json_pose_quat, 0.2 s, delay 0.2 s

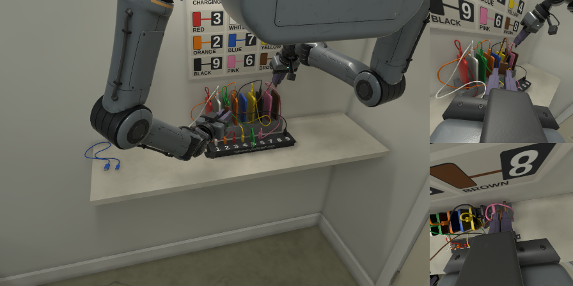R 546 -232 1005, 50 0 -87, 0 -100 0, 6. L 399 24 962, 70 -71 0, -71 -70 0, 15. Base. Camera -553 337 1514, 80 -23 -56, -27 -96 1
{"right": {"position": [0.546, -0.232, 1.005], "rotation": [0.002, 0.966, -0.001, 0.258], "gripper": 0.006}, "left": {"position": [0.399, 0.024, 0.962], "rotation": [0.272, 0.654, -0.272, 0.652], "gripper": 0.015}, "base": [0.000, 0.000, 0.000]}

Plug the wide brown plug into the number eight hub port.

{"right": {"position": [0.547, -0.237, 0.993], "gripper": 0.000}, "left": {"gripper": 0.000}}
